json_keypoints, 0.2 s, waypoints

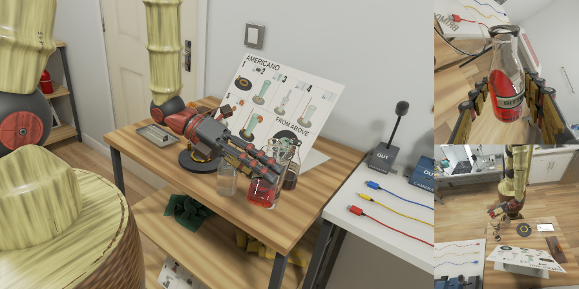R 402 -248 156, 13 -94 -31, -42 -33 84, 54. Base. Camera -89 -466 535, 70 51 -50, 61 -79 6
{"arm": {"points": [386.2, -134.9, 193.6, 417.4, -235.5, 125.2, 386.0, -260.4, 187.8]}, "base": [0.0, 0.0, 0.000]}

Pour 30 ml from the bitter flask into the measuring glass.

{"arm": {"points": [388.0, -142.3, 199.8, 412.4, -244.9, 134.0, 393.9, -266.2, 192.3]}}
